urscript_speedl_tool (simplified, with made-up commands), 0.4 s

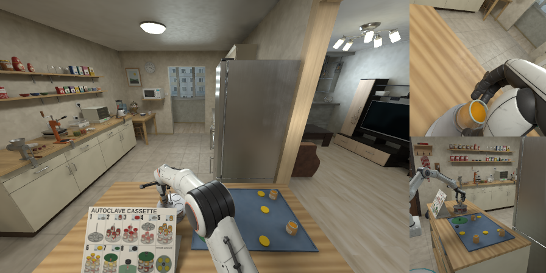R -268 686 684, 0 100 0, -36 0 93, 59, tips 21 27 176, 34 106 178, 9 107 178, -14 59 85, -31 57 76. Base. Camera 819, 0 37 93, 100 0 0

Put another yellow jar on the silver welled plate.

speedl(in_tool([-0.010, -0.003, -0.122, 0.00, 0.00, 0.00]), a=5)
rq_move(144)
set_thumb([0.000, 0.000, 0.000])
set_index([0.000, 0.000, 0.000])
set_middle([0.000, 0.000, 0.000])
set_ring([0.000, -0.005, 0.021])
set_little([0.002, -0.002, 0.008])
set_base([0.000, 0.000, 0.000])
